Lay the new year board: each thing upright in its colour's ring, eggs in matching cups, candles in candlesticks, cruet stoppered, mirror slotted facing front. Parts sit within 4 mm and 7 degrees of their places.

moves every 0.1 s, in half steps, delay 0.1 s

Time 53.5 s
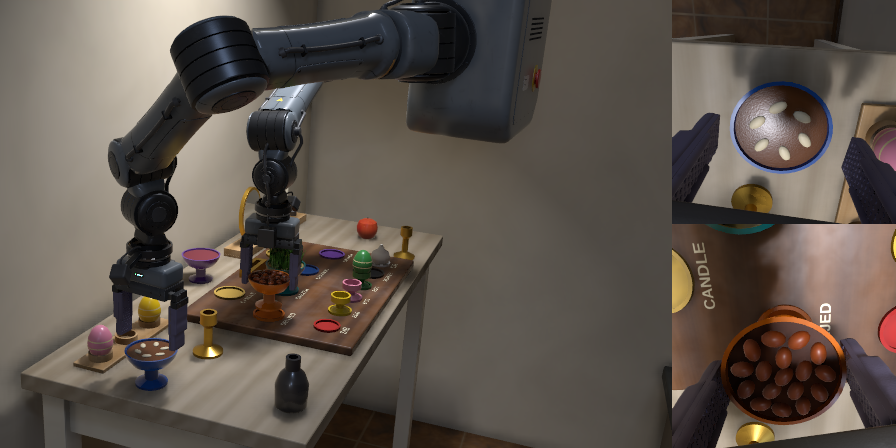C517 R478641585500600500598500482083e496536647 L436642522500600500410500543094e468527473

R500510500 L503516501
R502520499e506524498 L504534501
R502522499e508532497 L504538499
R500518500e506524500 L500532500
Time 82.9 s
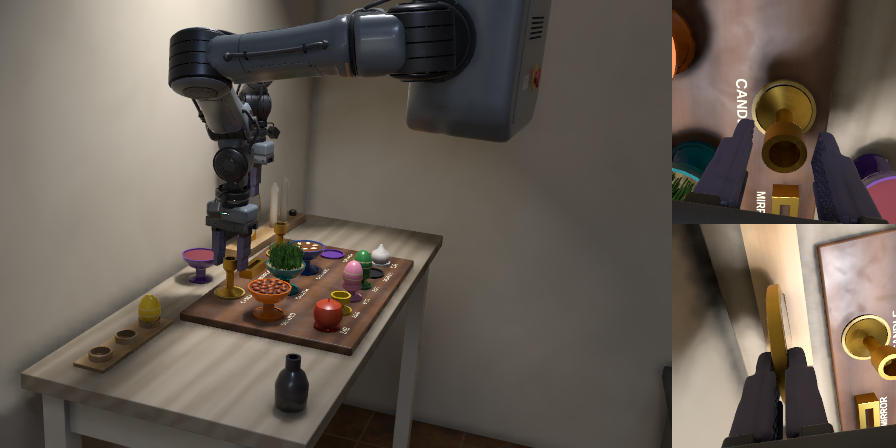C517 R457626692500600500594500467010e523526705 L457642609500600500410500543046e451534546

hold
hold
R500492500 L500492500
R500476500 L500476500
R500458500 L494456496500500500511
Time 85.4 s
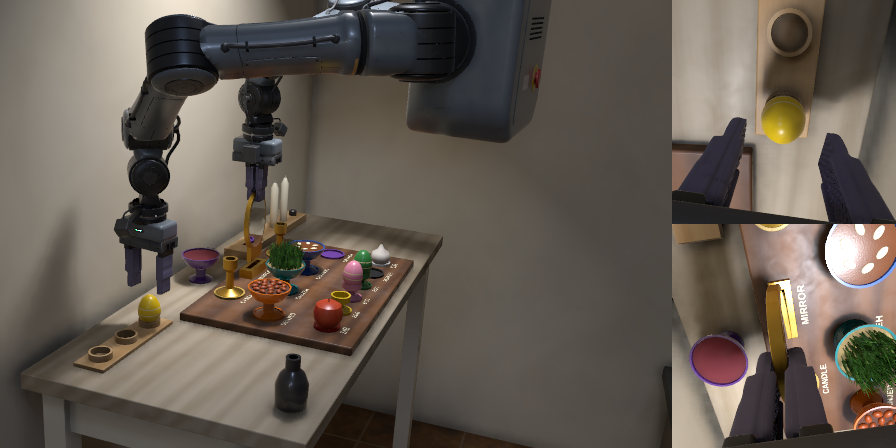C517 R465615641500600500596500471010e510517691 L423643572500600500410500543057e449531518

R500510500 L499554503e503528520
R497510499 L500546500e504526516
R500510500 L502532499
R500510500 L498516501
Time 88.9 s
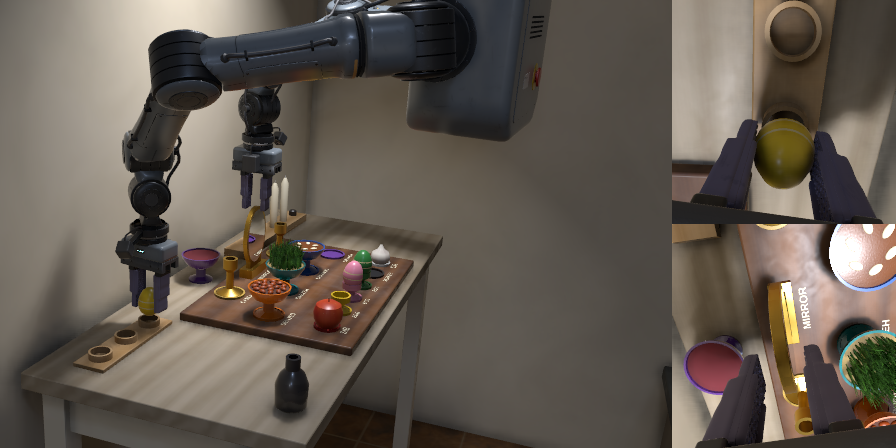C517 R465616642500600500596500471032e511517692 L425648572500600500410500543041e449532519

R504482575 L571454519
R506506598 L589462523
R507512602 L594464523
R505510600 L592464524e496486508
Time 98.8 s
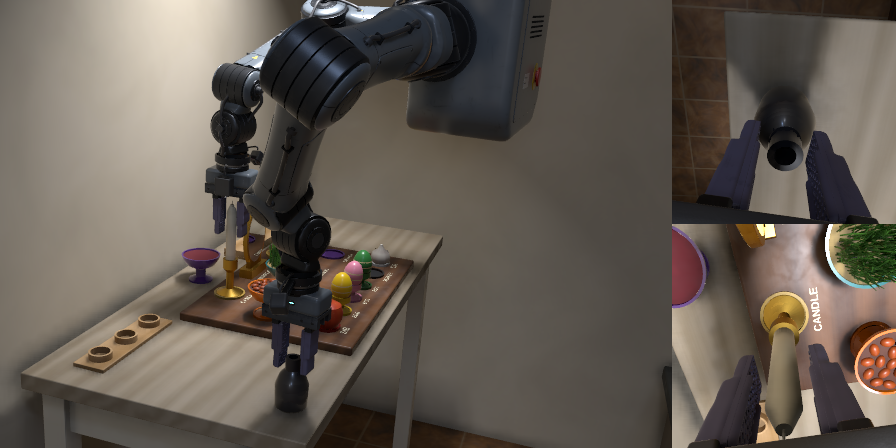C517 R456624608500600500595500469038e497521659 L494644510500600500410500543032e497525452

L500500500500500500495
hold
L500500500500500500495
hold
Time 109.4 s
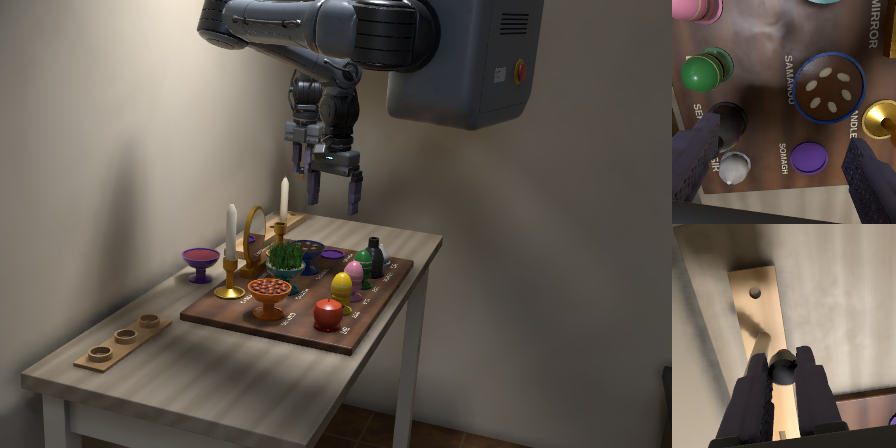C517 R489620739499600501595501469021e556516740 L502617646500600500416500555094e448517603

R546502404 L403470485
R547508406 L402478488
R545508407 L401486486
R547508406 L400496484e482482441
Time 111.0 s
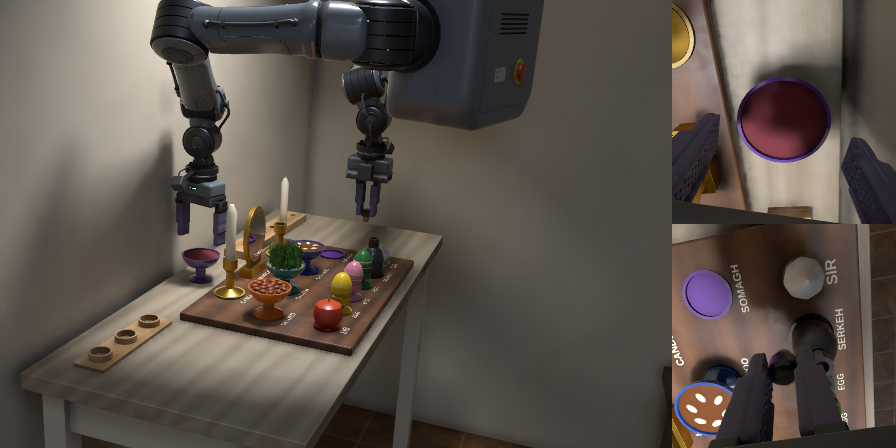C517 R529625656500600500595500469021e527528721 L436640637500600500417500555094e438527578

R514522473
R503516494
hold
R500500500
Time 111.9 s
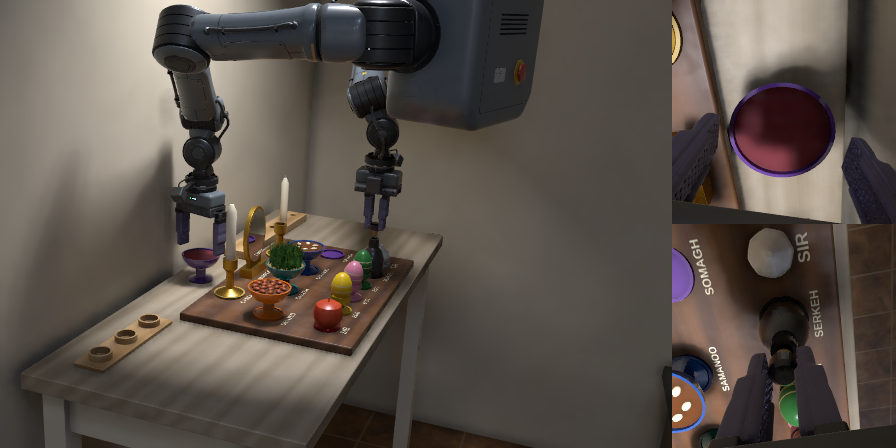C517 R531630650500600500595500469021e525533717 L437646637500600500416500555094e438530579

R500516500 L500530500
R500510500 L500518500
hold
hold
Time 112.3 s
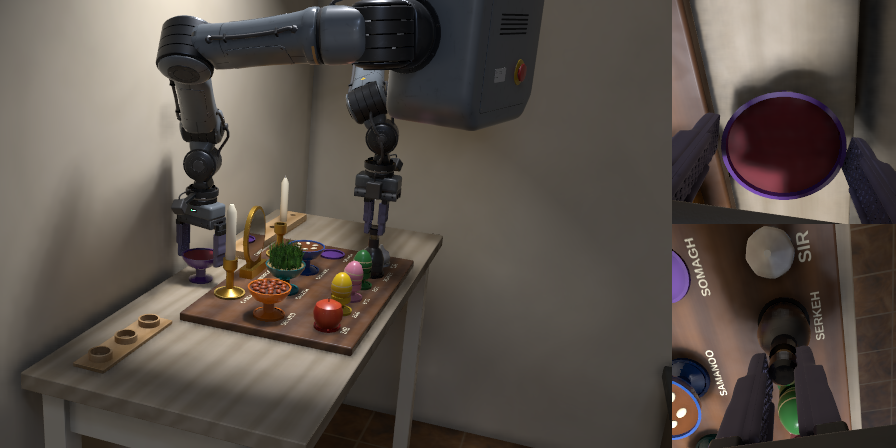C517 R531632650500600500595500469021e525535717 L437650637500600500417500555094e439533580

hold
R500514500 L499500498
R500526500
R499530498
R499532498
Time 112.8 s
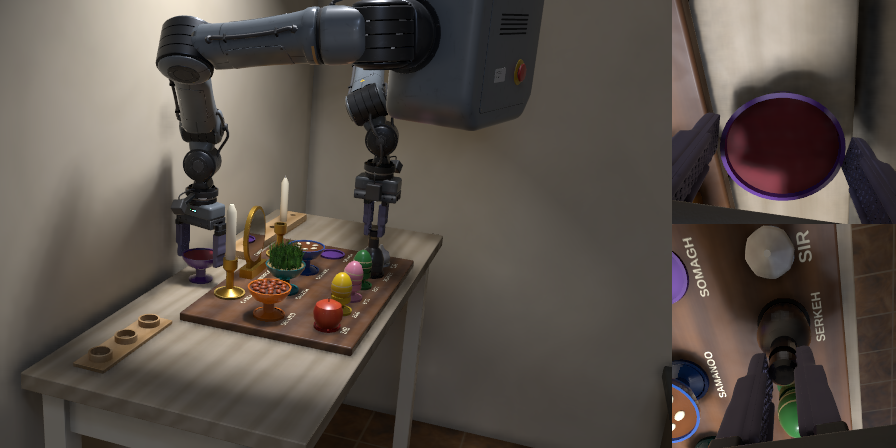C517 R531634650500600500595500469021e526537717 L437650637500600500416500555094e439533580

R499526498
R500518500
R499506498
R499494498
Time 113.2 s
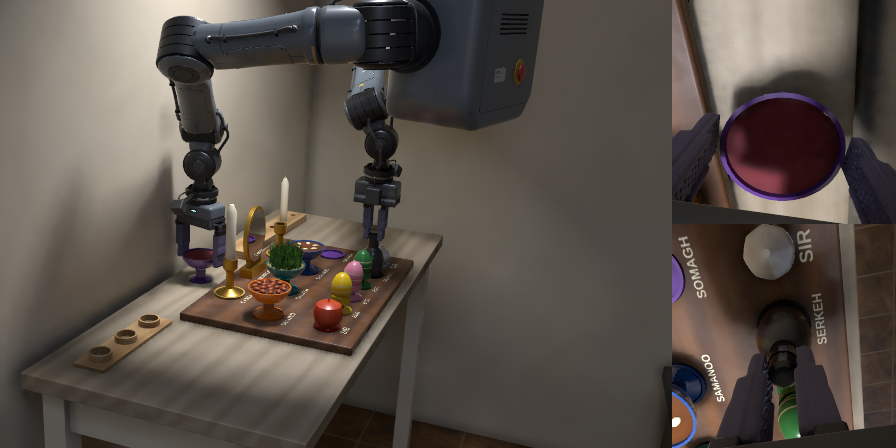C517 R531635650500600500595500469021e526537717 L437650637500600500416500555094e439533580

R499492498
hold
hold
hold
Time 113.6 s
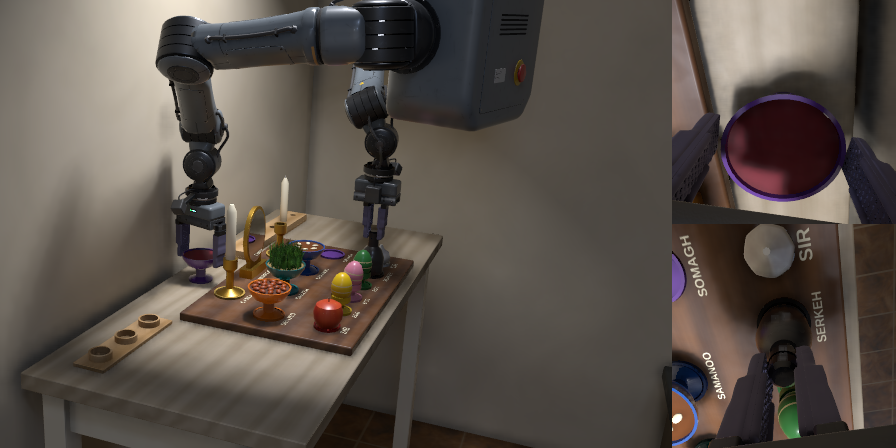C517 R531634650500600500595500469021e526537717 L437650637500600500416500555094e439533580

R500502500500500500505
R500506500500500500517 L500500500500500500495
hold
R500502500
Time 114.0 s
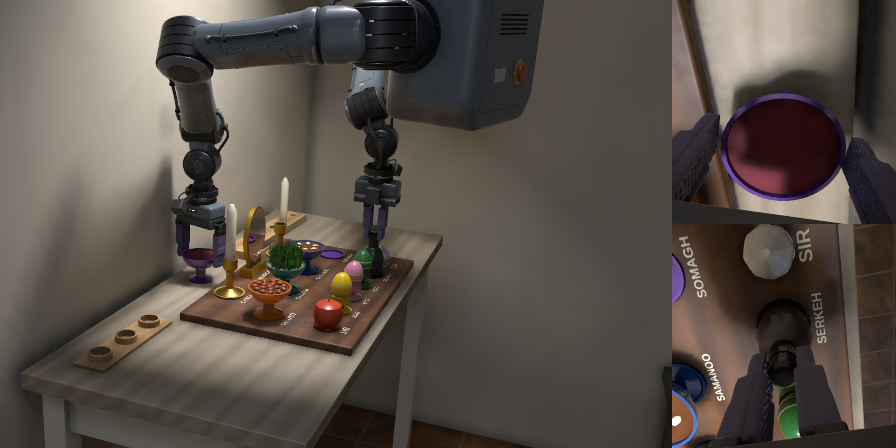C517 R531635650500600500595500469021e526537717 L437650637500600500416500555094e439533580

hold
L500500500500500500495
hold
L500500500500500500495
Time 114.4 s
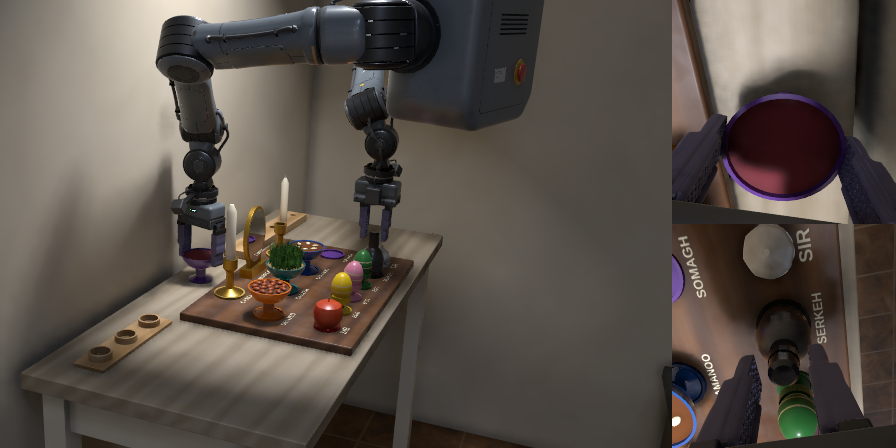C517 R531635650500600500595500469038e526537717 L437650636500600500416500555084e439533580

hold
R500498500 L500500500500500500495
R500484500
R498466501 L500498500
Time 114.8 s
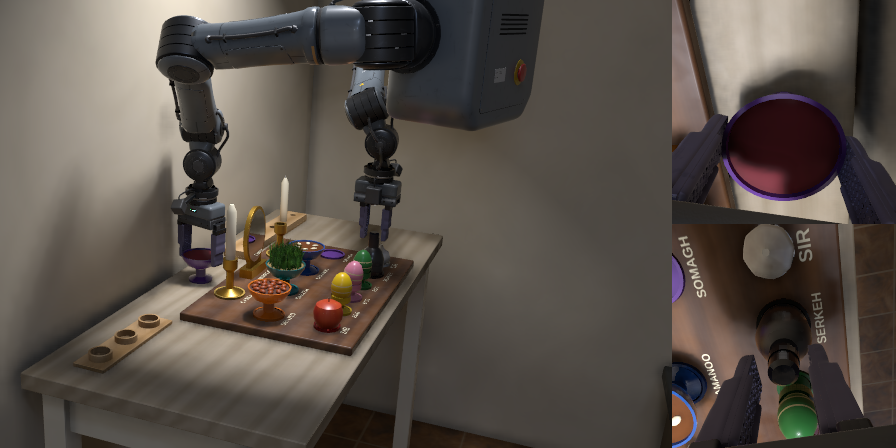C517 R531634650500600500595500469038e526536718 L437650636500600500416500555083e439533580

R493446511e498450508 L501484502
R485438525 L502466508
R466456552 L505452532
R454484576 L513446557
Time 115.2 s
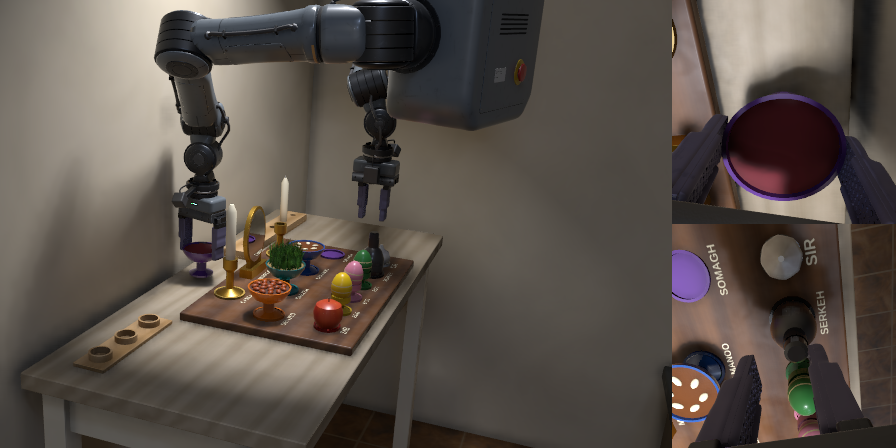C517 R527623656500600500595500469038e529525723 L437644639500600500416500555083e439529580

R449494588 L521448576e515478561
R447496587 L528454583e523478570
R447496584 L535466584
R447496584 L541474585
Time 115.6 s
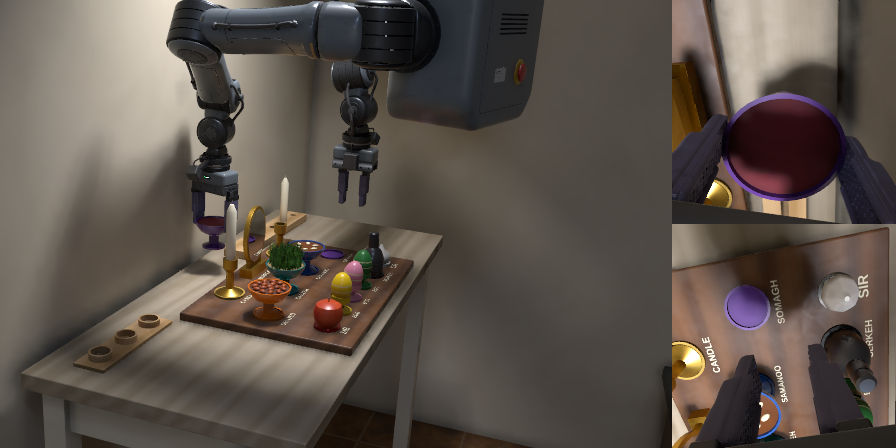C517 R516621675500600500595500469038e544520734 L443634657500600500416500555083e443525594

R447496584e538478522 L552474581
R448496586 L560470574
R446496585 L566470566
R447496584 L573472557
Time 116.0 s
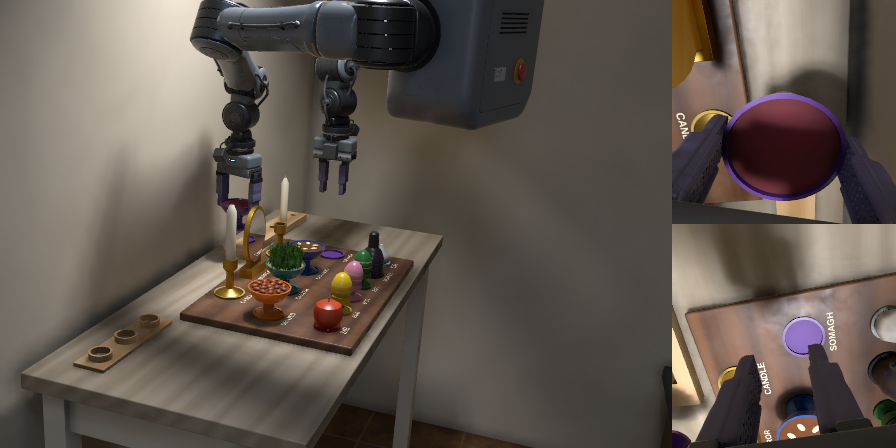C517 R504621694501600500595499469038e551516738 L456628673500600500416500555083e452524608

R447496584 L580472546
R448496586e499492498 L587474535e530488540
R447496584e494490497 L592482523e530488536
R446498585e487496494 L597490515
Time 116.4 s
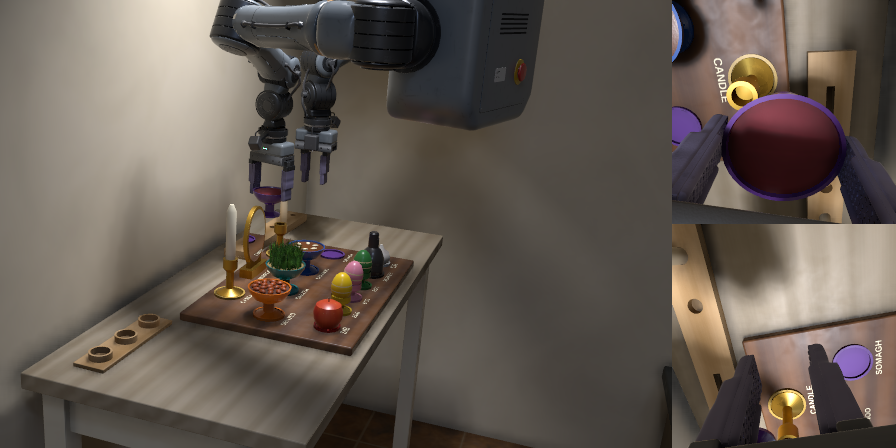C517 R492620713501600500595499469038e551515738 L475623682500600500416500555083e459522617

R446500585e482496492 L595506505
R447500584 L592526495
R450502580 L587540486
R456504572 L582550482
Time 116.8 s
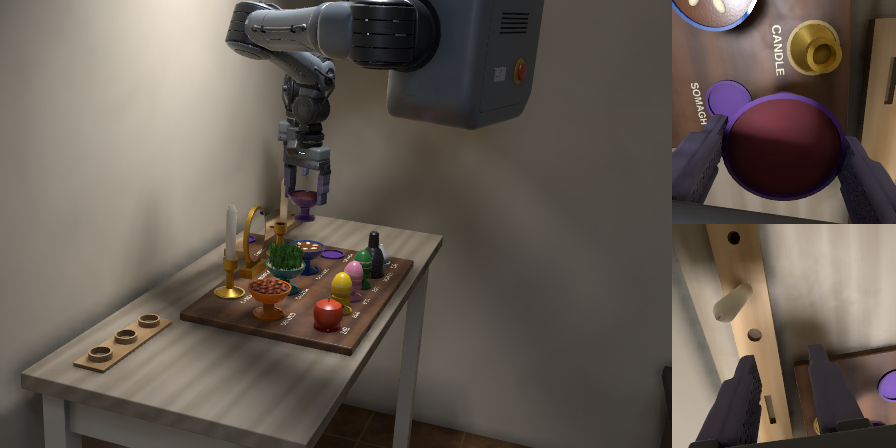C517 R481620732501600500595499469038e545515735 L496627681500600500416500555083e465527622

R467502554 L575552482
R477500536 L563550484
R487500517 L537544492
R496500505 L512534497
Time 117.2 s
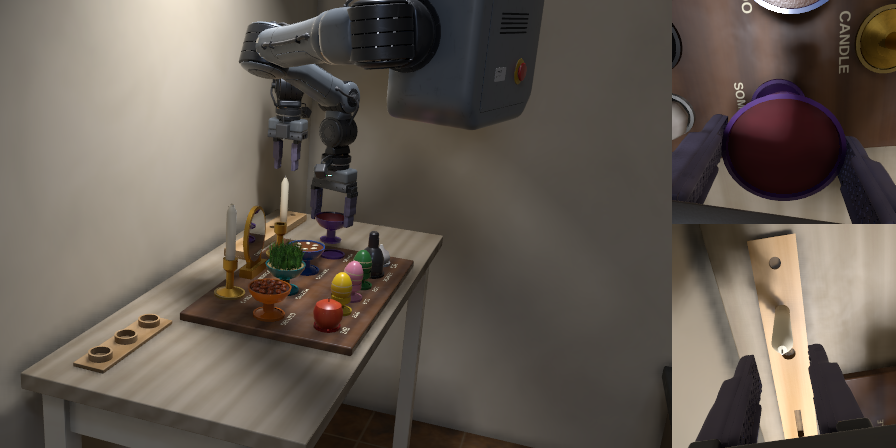C517 R475620740501600500595499469038e540517732 L509639678500600500416500555083e471536625

L500518500
hold
hold
hold
R501516497 L498508501
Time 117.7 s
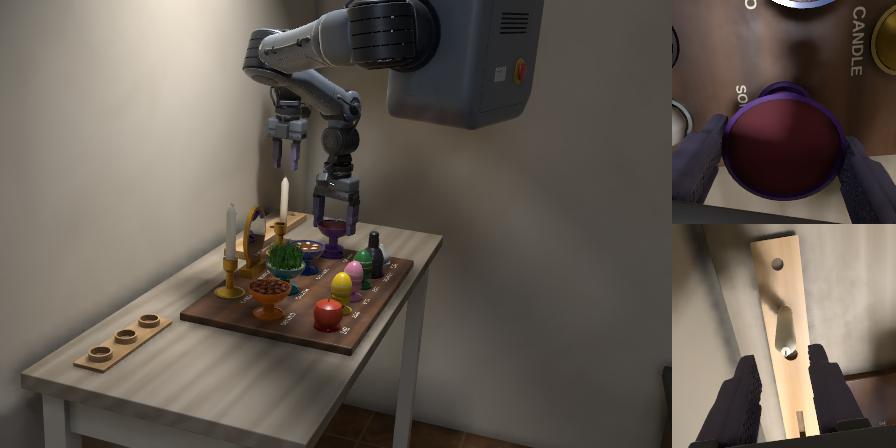C517 R475620740500600500595500469038e541517733 L509641678500600500416500555083e471537625

R501534497 L498518501
R502550499 L499522498
R502558499 L500518500
R502562499 L500508500
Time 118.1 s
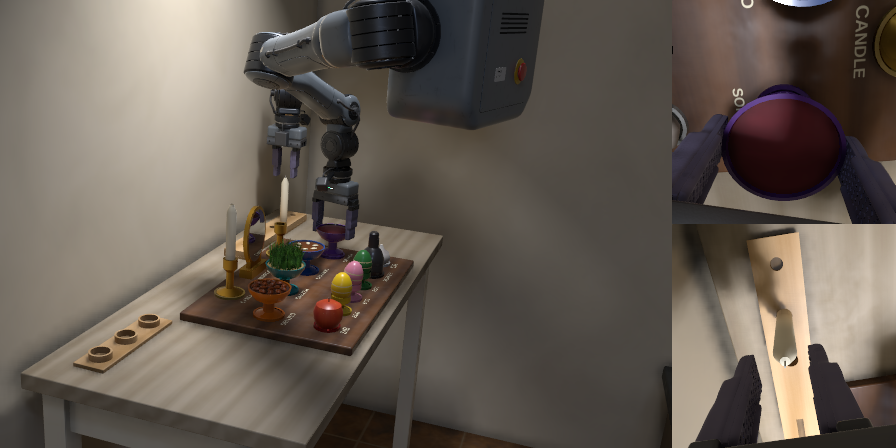C517 R475628740500600500595500469038e539523731 L509645678500600500416500555083e472540625

R500560500
R498548501 L500500500
R500532500
R500514500
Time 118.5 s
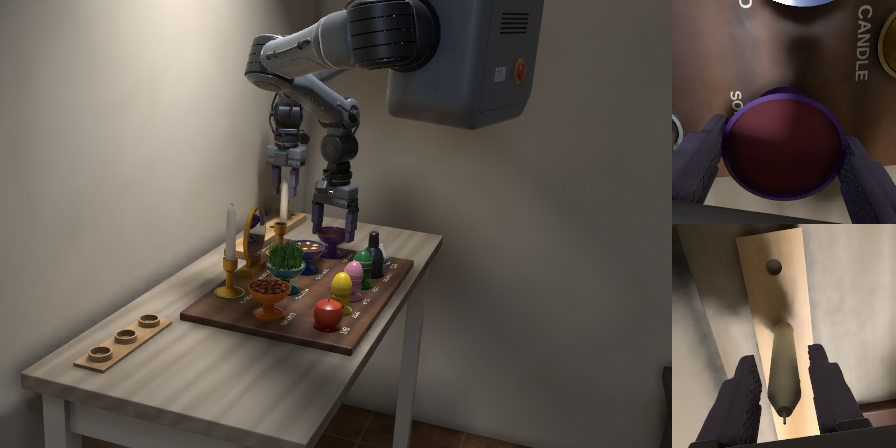C517 R475640740500600500595500469038e537530729 L509646678500600500416500555083e472540625

hold
hold
R500500500500500500495 L500500500500500500511
hold
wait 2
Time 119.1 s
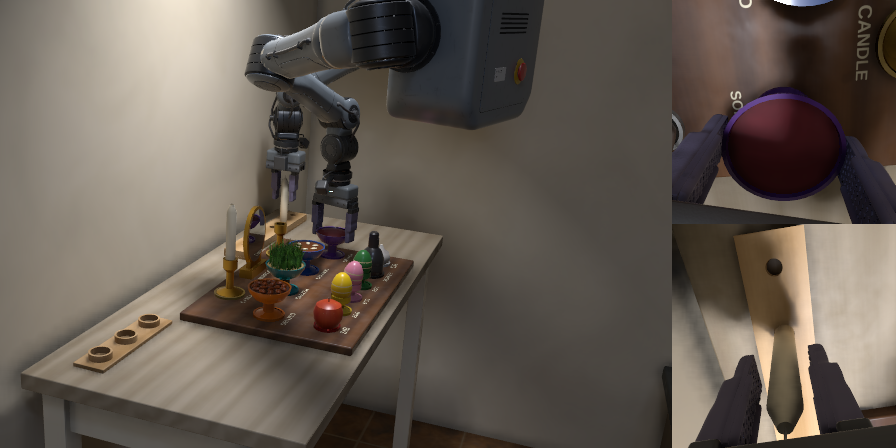C517 R475641740500600500595500469038e536530729 L509646678500600500416500555083e473540625

hold
R501500502500500500495
hold
R500500500500500500495
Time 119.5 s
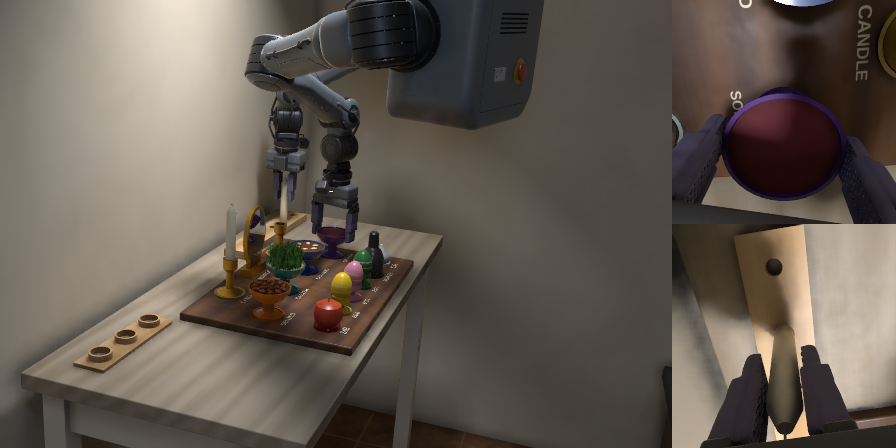C517 R475641740500600500595500469028e537530729 L509646678500600500416500555094e472540625

hold
R500500500500500500495
hold
R500500500500500500495
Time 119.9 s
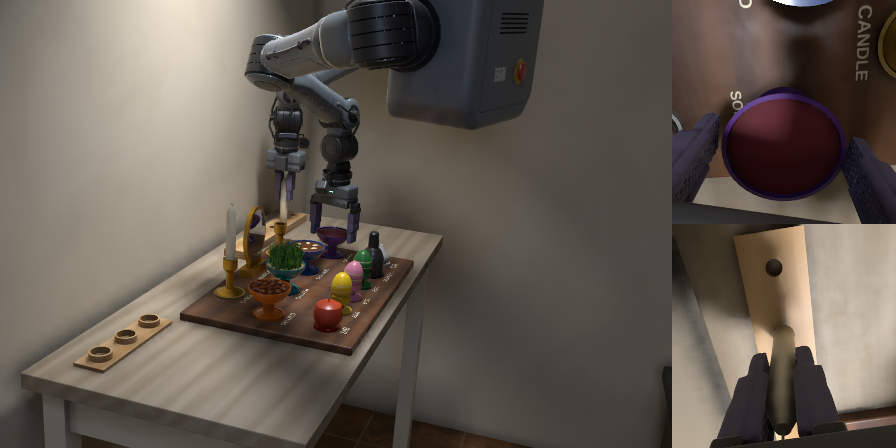C517 R475641740500600500595500469020e537530729 L509646678500600500416500555094e473540625

hold
hold
R500498500 L500498500
R500484500e502482503 L500482500
R500466500 L499462498
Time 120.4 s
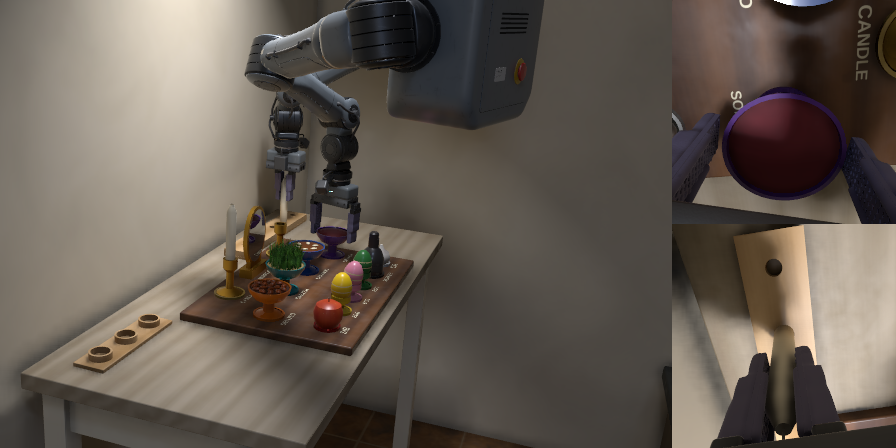C517 R476640740500600500595500469019e537529729 L509644678500600500417500555094e472539625

R500446496 L497442490500498500500
R500438484 L494432474
R501442453 L488444440500498500500
R503452422 L481464412498496501500
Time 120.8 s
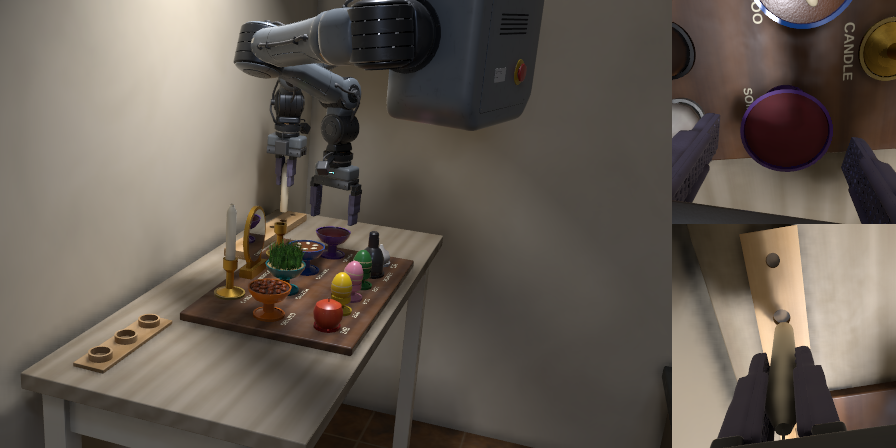C517 R476627735500600500595500469019e540521732 L508631671500600501416499554094e464532620

R502466404 L480474398498494501500e441464447
R502474401 L480476398499494498500e444456444
R501476400 L480476398499496498500e449466440
R503480399 L479478397500496500500e451482432
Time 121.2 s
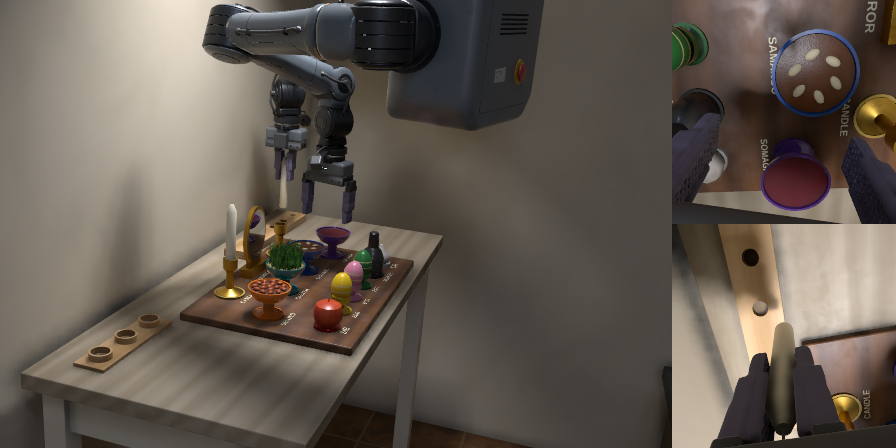C517 R476621713500600500595500469019e539517731 L503625649500600500414500551094e451525607

R504480400 L475476399498496501500e453484428
R502478401 L472480401497496499500e458482425
R501478400 L466492402499494498500
R501480400e464492470 L461502402500494500500
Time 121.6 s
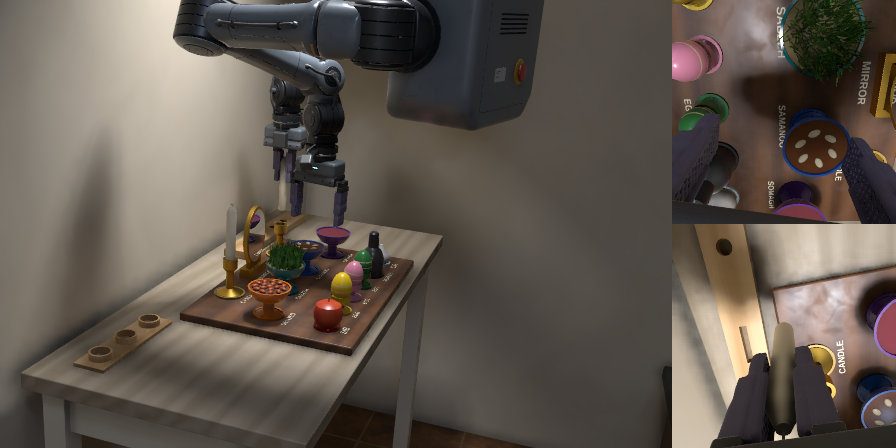C517 R477616691500600500595500469019e533516727 L497621627500600500412500547094e441522589

R504482403e463488468 L460512403498496501500
R504484416 L459516406498496501500
R502498443 L454518406500494500500e482518367
R502516471 L452518405500494500500
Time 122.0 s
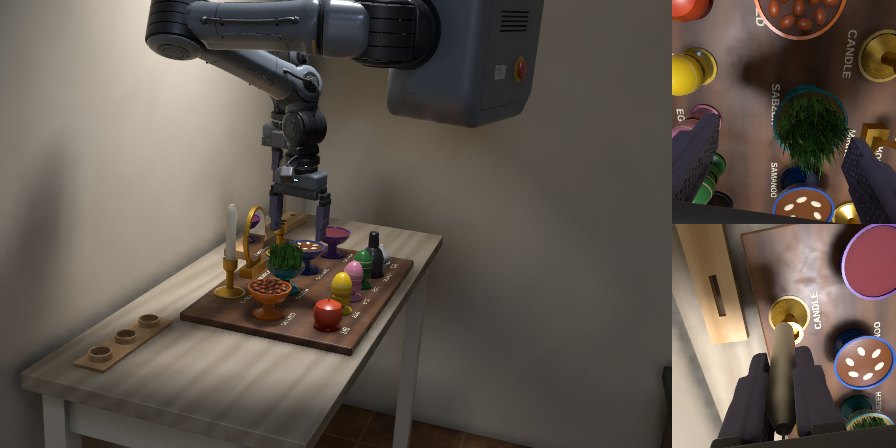C517 R477613674500600500595500469019e526515720 L487624605500600500410500544094e435524564

R501512490 L450516406500496500500
L445514414500496500500
L444514412500494500500e542502346
R500502500 L441514412500494500500e561510344
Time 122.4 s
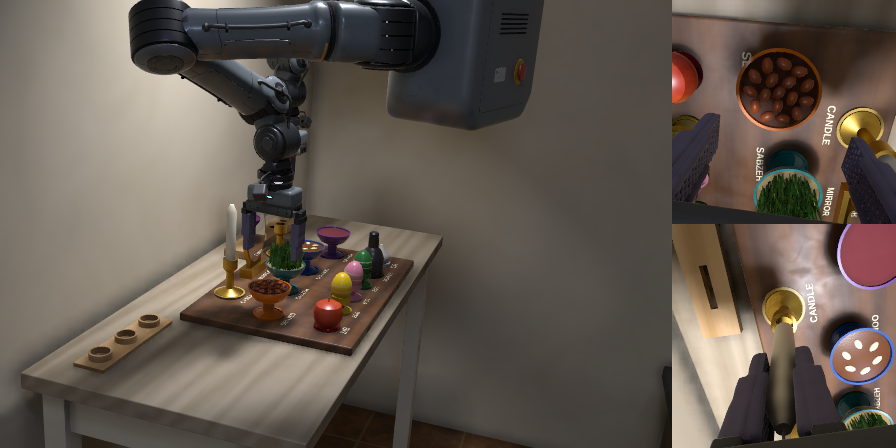C517 R477615672500600500595500469019e525516719 L475627585500600500408500540094e440525529

L440514413500494500500e572506358
L436514415498494501500
L434514418498496501500
L431514422500496500500
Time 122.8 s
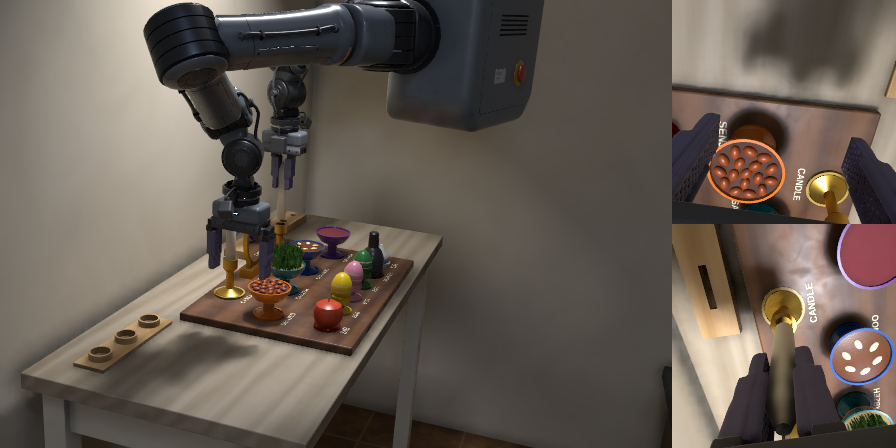C517 R477615672500600500595500469019e525517719 L462631566500600500407500536094e456525502

L428514424500494500500
L428514424
L431514429500496500500
L437514435500494500500
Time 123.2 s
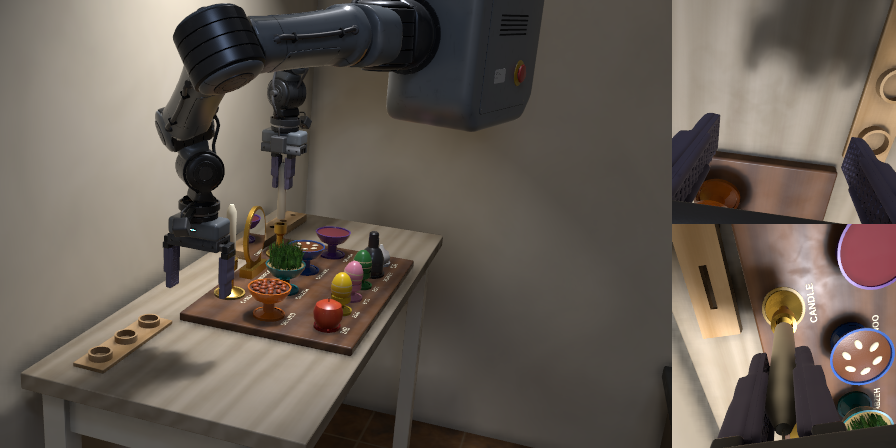C517 R477615672500600500595500469019e525517719 L446634550501600500406501533094e467524492

L452510449
L469506467
L485504486
L495500496
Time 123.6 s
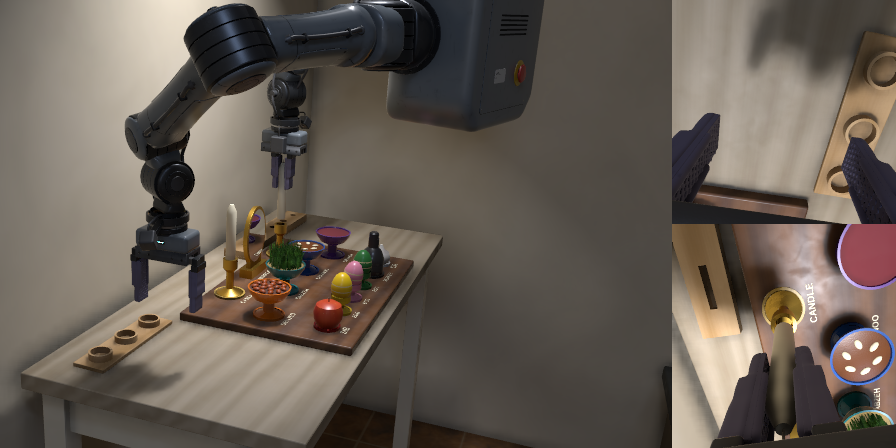C517 R477615672500600500595500469019e525517719 L438636542501600500405501532094e469524490

hold
hold
R500512500
R500524500
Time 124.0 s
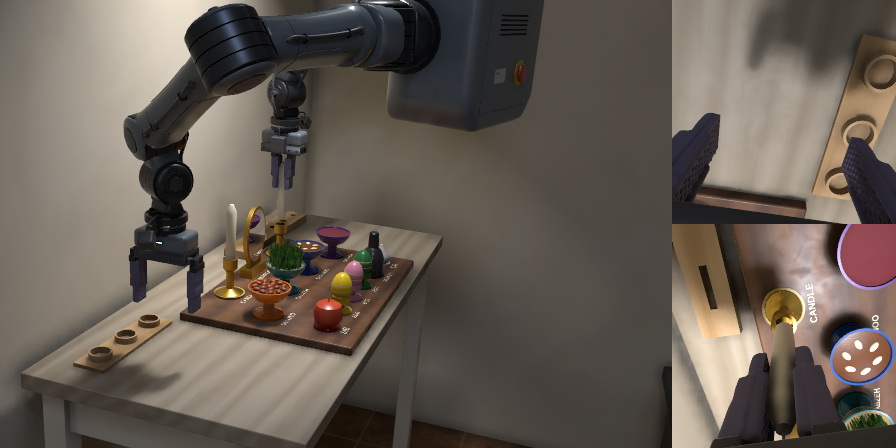C517 R477616672500600500595500469019e525517719 L438635542500600500405500532094e470524490

R500530500
R500528500
R500526500
R500520500
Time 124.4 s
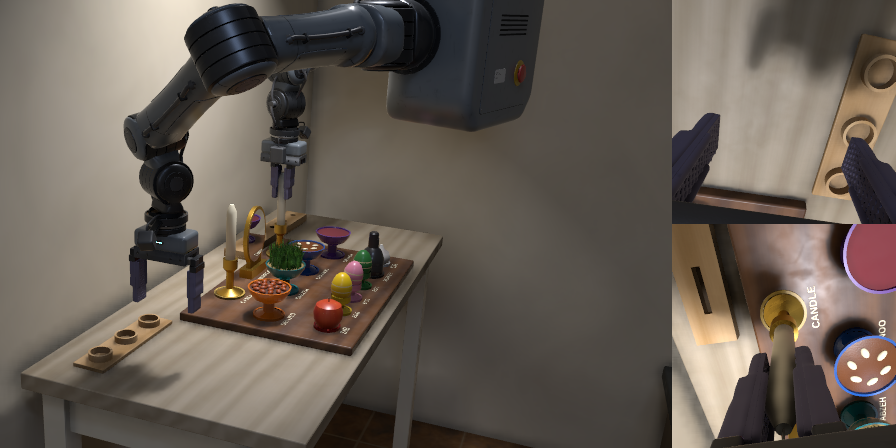C517 R477623672500600500595500469019e524521719 L438635542500600500405500532094e470524490

R500512500
hold
hold
R500502500500500500519
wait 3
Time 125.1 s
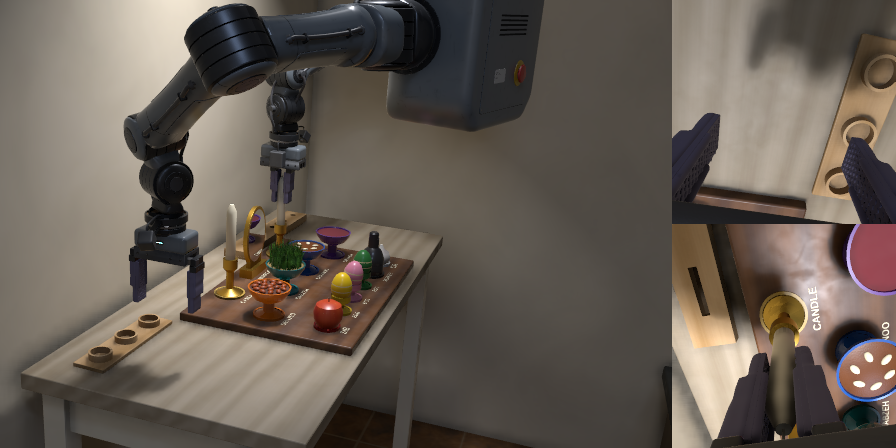C517 R477624672500600500595500469019e524522718 L438635542500600500405500532094e470524490

hold
hold
R500492500e500490500
R500476500e501480502
